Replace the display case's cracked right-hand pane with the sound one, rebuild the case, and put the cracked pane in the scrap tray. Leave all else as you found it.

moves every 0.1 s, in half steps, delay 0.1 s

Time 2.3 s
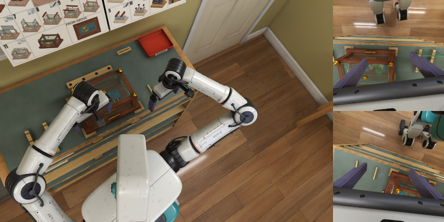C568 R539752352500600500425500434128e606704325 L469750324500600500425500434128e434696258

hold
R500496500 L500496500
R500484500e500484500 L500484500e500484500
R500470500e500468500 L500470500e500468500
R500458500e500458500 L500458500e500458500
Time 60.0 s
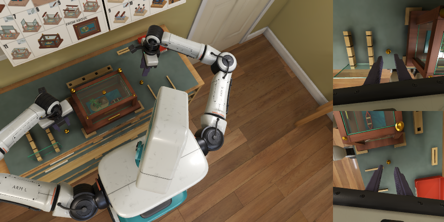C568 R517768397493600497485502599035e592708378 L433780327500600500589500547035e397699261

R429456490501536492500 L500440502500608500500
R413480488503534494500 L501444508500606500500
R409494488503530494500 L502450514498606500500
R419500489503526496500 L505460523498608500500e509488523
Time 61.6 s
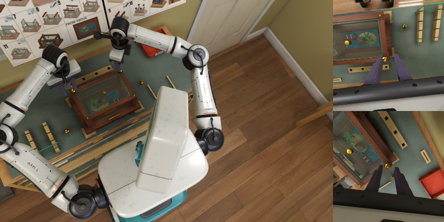C568 R490759394500600500524500597035e563702376 L440760360500600499413500451035e410700292

L501500508502518500500
L500500500
hold
R500504502500500500494 L500504500500498500494
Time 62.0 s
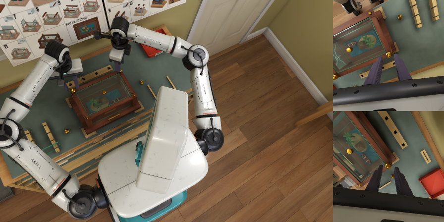C568 R490759394500600500524500597035e562702376 L441760364500600500404500472035e412701295

R500524500 L498522500
R498544500 L498542500
R498548500 L500548500
R500542500 L500542500
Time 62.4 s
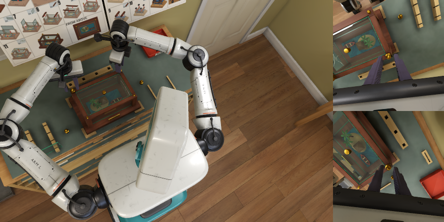C568 R490764394500600500524500597029e563704377 L441764364500600500404500471035e412703295

R502526500 L500524500
hold
hold
R498498500500500500472 L500500500500500500472
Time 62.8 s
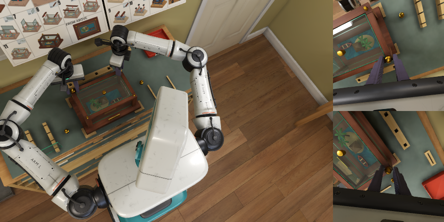C568 R490770394500600500524500597029e563707378 L441770364500600500404500471029e411706295

L500500500
hold
hold
hold
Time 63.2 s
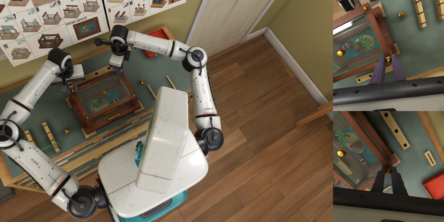C568 R490770394500600500524500597019e563707377 L441770364500600500404500471018e411706295

hold
R500500500500458500500 L500500500500458500500
R500500500500416500500 L500500500500416500500
R500500500500402500500 L500500500500402500500
R500500500500402500500 L500500500500402500500e504484501
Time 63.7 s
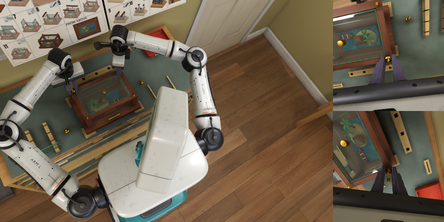C568 R490770394500600500484500599019e563708378 L441770364500600500423500436018e411705295

R500500500500400500500 L500500500500402500500
R500500500500400500500 L500500500500402500500
R500500500500402500500 L500500500500400500500
R500500500500402500500 L500500500500400500500
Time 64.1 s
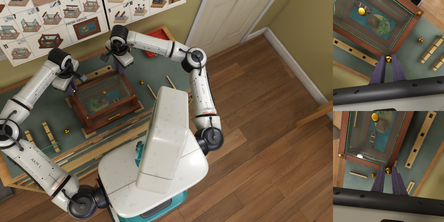C568 R490770394500600500421500561019e563710378 L441770364500600500487500401018e411702294

R500500500500402500500 L500500500500402500500
R500500502500402500500e500498500 L500500500500402500500e506484501
R500500502500400500500 L500500500500402500500
R500500500500400500500 L500500500500402500500
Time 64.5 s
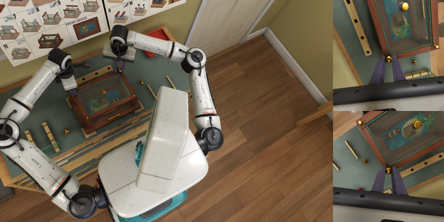C568 R490770394500600500400500491019e563710378 L441770364500600500558500418018e412699294

R500500500502402500500 L500500500500400500500
R500500500500408500510 L500500500500408500510
R498500502500442500508 L500500500500442500508
hold
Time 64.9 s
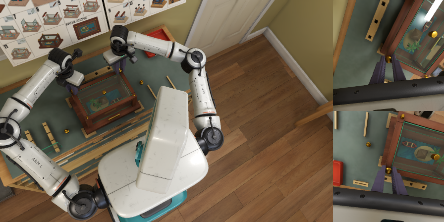C568 R490770394500600500429500430019e563711378 L441770364500600500596500473020e413698294

R500500500
R502500500500506500500 L500500500500508500500
R500500500500542500500 L500500500500542500500
R500500500500580500500 L500500500500578500500e500504502
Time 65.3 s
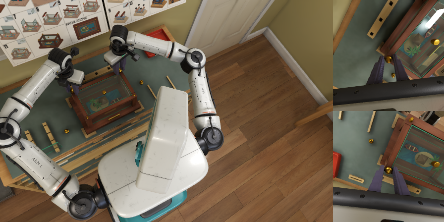C568 R490770394500600500427500432027e563711378 L441770364500600500596500471026e413698294

R500500500500596500500 L500500500500596500500
R500500500500598500500 L500500500500598500500
R500500500500598500500 L500500500500598500500
R500500500500598500500 L500500500500598500500
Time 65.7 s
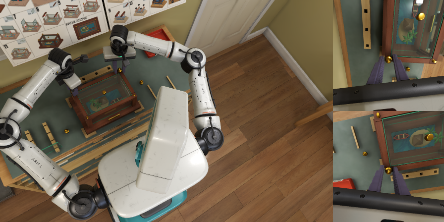C568 R490770394500600500400500496027e563710378 L441770364500600500554500416026e412701294

R500500500500598500500e502488498 L500500500500600500500
R500500500500600500500 L500500500500600500500
R500500500500600500500 L500500500500598500500
R500500500500598500500 L500502500500598500500e501504504
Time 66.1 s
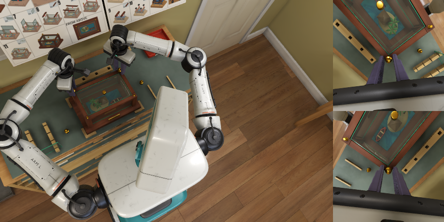C568 R490770394500600500424500565027e563708378 L441770364500600500482500402026e411703294

R500500500502598500500 L500500500500598500500
R500500500502598500500 L500498500500598502500
R500500500500598500500 L500500500500600502500
R500500500500592500500 L500500500500592500500
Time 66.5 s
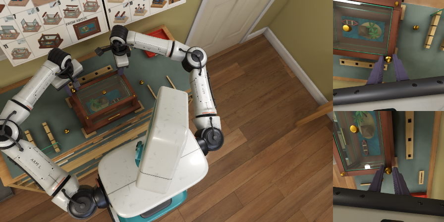C568 R490770394500600500488500599027e563707378 L441770364500600500420500440026e411705295

R500500500500558500500 L500500500500556500500
L500500500500520500500
hold
R500500500500500500474 L500500500500500500474
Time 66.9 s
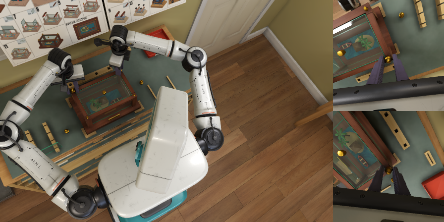C568 R490770394500600500523500597027e563707377 L441770364500600500404500472026e411706295

hold
hold
hold
hold
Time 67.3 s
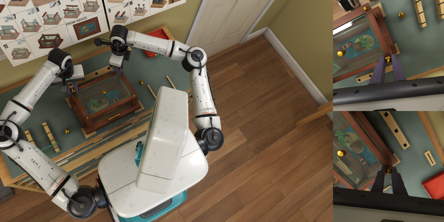C568 R490770394500600500523500597019e563707377 L441770364500600500404500472019e411706295

hold
R500500500500492500500 L500500500500492500500
R500500500500458500500 L500500500500458500500
R500500500500422500500 L500500500500422500500e504490503
R500500500500406500500 L500500500500406500500
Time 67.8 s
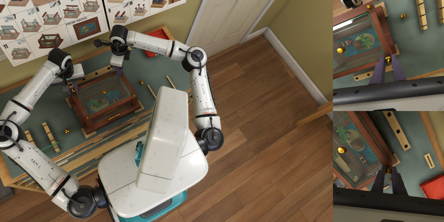C568 R490770394500600500502500600019e563708378 L441770364500600500413500451019e411705295

R500500500500402500500 L500500500500402500500
R500500500500400500500 L500500500500400500500
R500500500500400500500 L500500500500400500500e504486501
R500500500500402500500 L500500500500402500500
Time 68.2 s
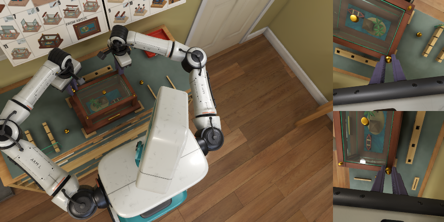C568 R490770394500600500434500575019e563709378 L441770364500600500469500405019e411703295

R500500500500402500500 L500500500500402500500
R500500500500402500500 L500500500500402500500
R500500500500402500500 L500500500500402500500e504486499
R500500500500400500500 L500500500500400500500
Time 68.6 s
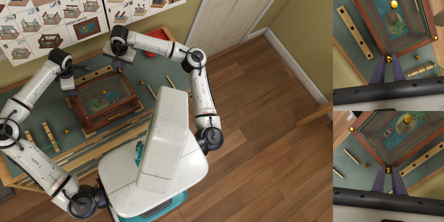C568 R490770394500600500402500519019e563710378 L441770364500600500533500405019e412701295

R500500500500400500500 L500500500500400500500
R500500500500402500500e498496500 L500500500500402500500
R500500500500408500510 L500500500500408500510
R500500500500442500508 L500500500500442500507
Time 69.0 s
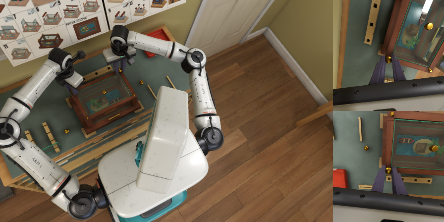C568 R490770394500600500420500440019e563711378 L441770364500600500592500461019e413698294

L500500500500480500500
hold
R498500500500506500500 L500500500500508500500
R498500500500542500500 L500500500500542500500
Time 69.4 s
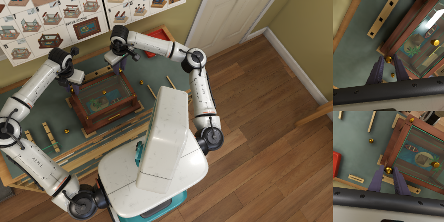C568 R490770394500600500431500428027e563711378 L441770364500600500597500476026e413698294

R500500500500580500500 L500500500500578500500e498504500
R500500500500596500500 L500500500500596500500
R500500500500598500500 L500500500500598500500
R500500500500598500500 L500500500500598500500
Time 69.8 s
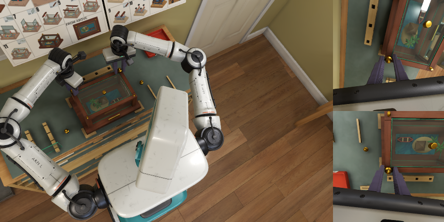C568 R490770394500600500403500478027e563710378 L441770364500600500568500427026e412700294

R500500500500598500500 L498500500500598500500
R500500500500598500500 L500500500498600500500
R500500500500600500500 L500500500500600500500e500506502
R500500500500600500500 L500502500500598500500
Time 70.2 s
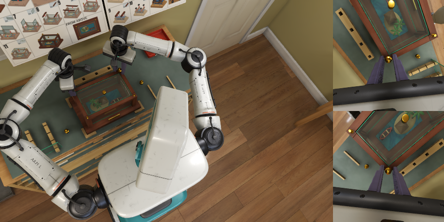C568 R490770394500600500413500550027e563709378 L441770364500600500500500400026e412702295

R500500500500598500500 L500500500500598500500
R500498500500598500500e502488498 L500500500500598500500
R500500500500598500500 L500500500500598500500
R500500500500598500500 L500500500500600500500
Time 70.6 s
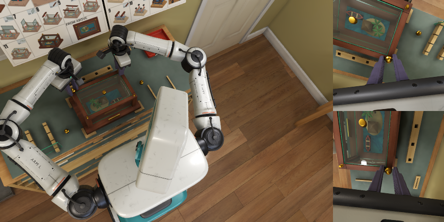C568 R490770394500600500462500592027e563708378 L441770364500600500440500420026e411704295

R500500500500592500500 L500500500500592500500
R500500500500558500500 L500500500500556500500
L500500500500520502500
hold
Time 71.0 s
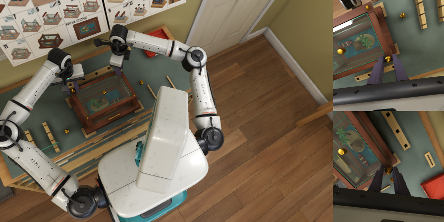C568 R490770394500600500522500598027e563707377 L441770364500600500405500470026e411706295

R500500500500500500474 L500500500500500500475
hold
hold
hold
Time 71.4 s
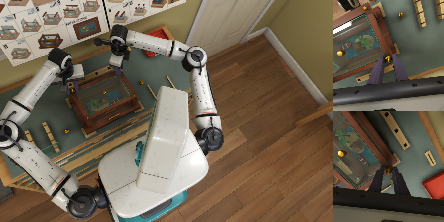C568 R490770394500600500523500597019e563707377 L441770364500600500404500472026e411706295

hold
hold
hold
hold
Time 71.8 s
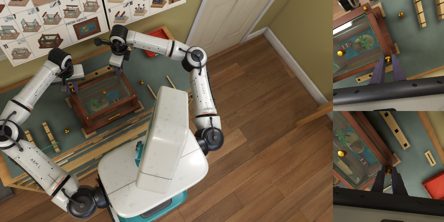C568 R490770394500600500523500597019e563707377 L441770364500600500404500471019e411706295

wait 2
R500500500500458500500 L500500500500458500500e504492503
R500500500500416500500 L500500500500416500500
R500500500500402500500 L500500500500402500500
R500500500500402500500 L500500500500402500500
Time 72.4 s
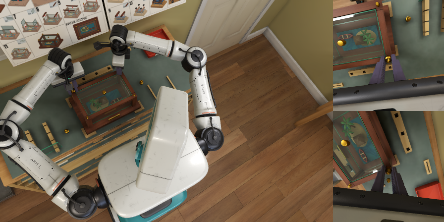C568 R490770394501600500483500599019e563708378 L441770364500600500423500436019e411704295

R500500502500402502500 L500500500500402500500e504484499
R500500502500402502500 L500500500500402500500
R500500500500402500500 L500500500500402500500
R500500500500402500500e500498500 L500500500500402500500
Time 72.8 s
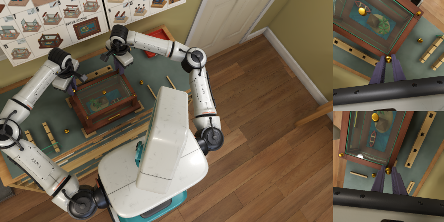C568 R490770394500600500421500561019e563710378 L441770364500600500487500401019e412702295

R500500500500400500500 L500500500500400500500
R500500500500400500500 L500500500500400500500
R500500502500402500500 L500500500500402500500
R500500500500402500500 L500500500500402500500
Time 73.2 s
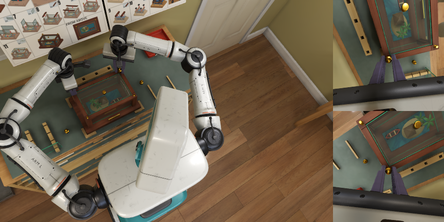C568 R490770394500600500400500491019e563710378 L441770364500600500558500418019e412700294

R500500500500402500500 L500500500500400500500e506482499
R498500500500408500510 L500500500500408500510
R498500500500442500508 L500500500500444500507
L500500500500480500500
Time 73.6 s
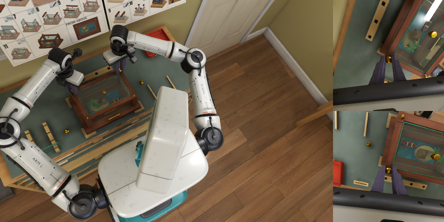C568 R490770394500600500425500434019e563711378 L441770364500600500595500469019e413697294

R500500500500496500500
hold
hold
R500500500500508500500 L500500500500508500500
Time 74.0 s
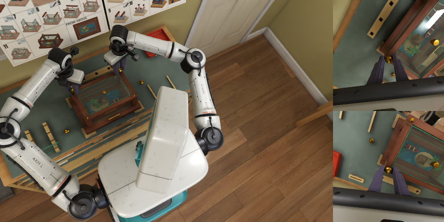C568 R490770394500600500432500427027e563711378 L441770364500600500597500477026e413697294

R500500500500542500500 L500500500500542500500
R500500500500578500500 L500500500500578500500
R500500500500596500500 L500500500500594500500
R500500500500600500500 L500502500500598500500
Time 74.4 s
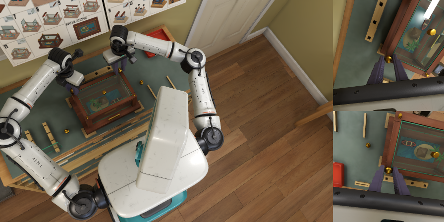C568 R490770394500600500409500460027e563711378 L441770364500600500581500441026e412699294

R500500500500598500500 L500500500500600500500
R500500500500598500500e502488498 L500500500500600500500e498506500
R500500500500600502500 L500500500500598500500
R500500500500600500500 L500500500500598500500
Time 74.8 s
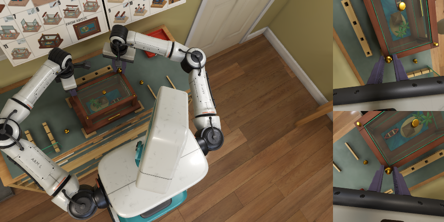C568 R490770394500600500406500533027e563709378 L441770364500600500519500402026e412701294

R500500500500598500500 L500500500500598500500
R498500500500598500500 L500500500500598500500
R500500500500598500500 L500500500500598500500
R500500500500598500500 L500500500500600500500e500504502
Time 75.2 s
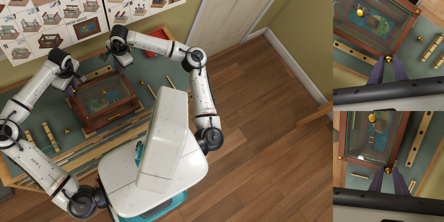C568 R490770394500600500453500588027e563708378 L441770364500600500447500415026e411704295

R500500500502598500500 L500500500500600500500
R500500500502592500500 L500500500500592500500
R500500500500558500500 L500502500500556500500
L500500502500520502500
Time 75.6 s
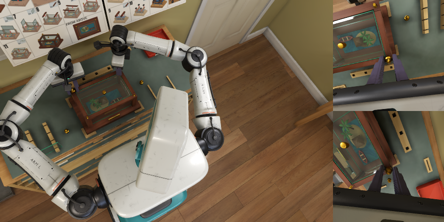C568 R490770394500600500520500598027e563707377 L441770364500600500405500468026e411706295

R500500500500502500500
R502500500500500500474 L500500500500500500474
hold
R500500500
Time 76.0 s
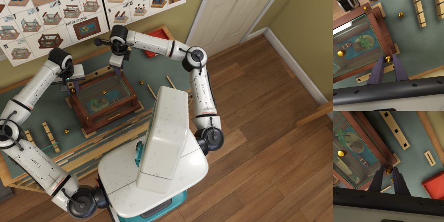C568 R490770394500600500524500597027e563707377 L441770364500600500404500472022e411706295

hold
hold
hold
R500500500500494500500 L500500500500492500500
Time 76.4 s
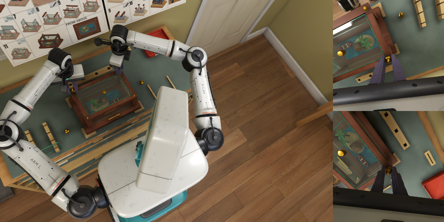C568 R490770394500600500523500597019e563707377 L441770364500600500404500472019e411706295

R500500500500458500500 L500500500500458500500
R500500500500420500500 L500500500500422500500
R500500500500404500500 L500500500500404500500e504486501
R500500500500402500500 L500500500500402500500
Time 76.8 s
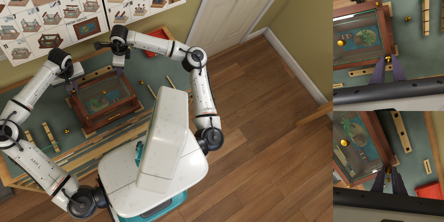C568 R490770394500600500483500599019e563708378 L441770364500600500423500436019e411704295

R500500500500402500500 L500500500500402500500
R500500500500402500500 L500500500500400500500
R500500500500402500500 L500500500500400500500
R500500500500400500500 L500500500500402500500
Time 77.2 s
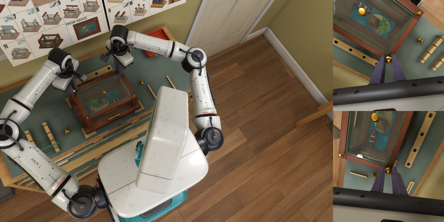C568 R490770394500600500421500561019e563710378 L441770364500600500487500401019e411702295

R500500500500400500500e498498500 L500500500500402500500e504484499
R500500500500402500500 L500500500500402500500
R500500500500402500500 L500500500500400500500
R500500500500402500500 L500500500500400500500
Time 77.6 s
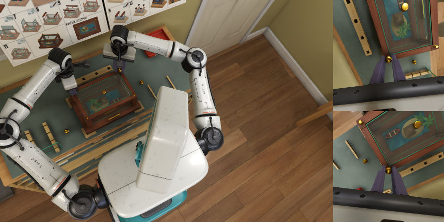C568 R490770394500600500400500491019e563710378 L441770364500600500558500418019e412700294

R500500500500402500500 L500500500500402500500
R500500500500408500510 L500500500500408500510
R500500500500442498507 L500500500500442500507
hold
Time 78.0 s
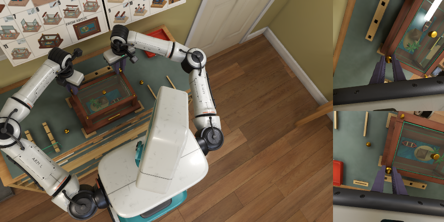C568 R490770394500600500425500434019e563711378 L441770364500600500595500469019e413698294

R500500500500496500500
hold
hold
R500500500500508500500 L500500500500506500500
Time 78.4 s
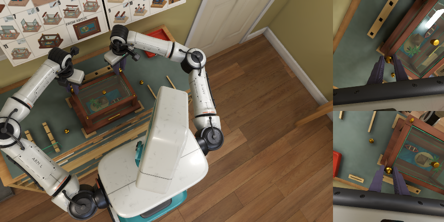C568 R490770394500600500432500427026e563711378 L441770364500600500597500477026e413698294

R500500500500542500500 L500500500500540500500e500498498
R500500500500578500500 L500500500500578500500
R500500500500596500500 L500500500500596500500
R498500500500600500500 L500500500500600500500
